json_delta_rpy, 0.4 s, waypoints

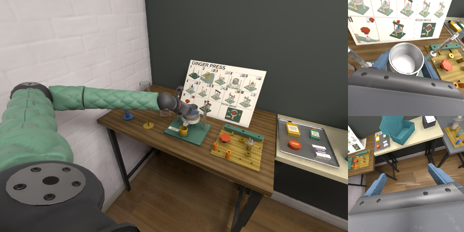R 464 -550 417, 74 20 -65, 21 -98 -6, 110. L 766 480 122, 83 -18 -53, -21 -98 0, 75. Base. Head 41 35. Camera 124 58 614, 62 53 -58, 65 -76 0

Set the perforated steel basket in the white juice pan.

{"right": {"position": {"x": 0.1, "y": -0.1, "z": -0.1}, "rotation": {"roll": 0.0, "pitch": 0.1, "yaw": 0.0}}, "left": {"position": {"x": 2.9, "y": -0.2, "z": -4.2}, "grip": 0.63}, "base": {"forward": 0.0, "left": -0.1, "turn_left": 0.0}}
